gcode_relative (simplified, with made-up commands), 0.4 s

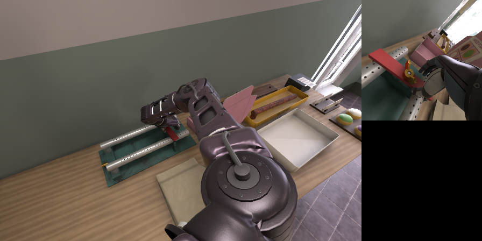R 455 -466 132, 5 -3 -100, -32 -95 1, 40, tips 13 13 104, 18 65 105, 3 66 105, -11 66 102, -23 68 91. Base. Head -54 48. Camera 97 -68 773, 40 -55 -74, -81 -59 0

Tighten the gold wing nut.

G91 G1 X8.0 Y20.0 Z4.2 A-0.5 B-1.7 C-0.5 S40.5
